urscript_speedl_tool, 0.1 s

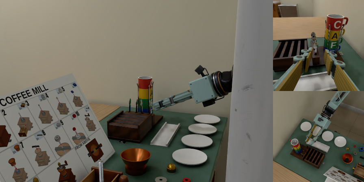R 98 350 1151, -77 44 47, 56 10 82, 39. Base. Camera 454, 0 25 97, 100 1 0

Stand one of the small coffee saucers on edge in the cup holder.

speedl(in_tool([0.044, 0.019, -0.046, -0.55, 0.16, 0.54]), a=5)
rq_move(141)
set_base([0.000, 0.000, 0.00])
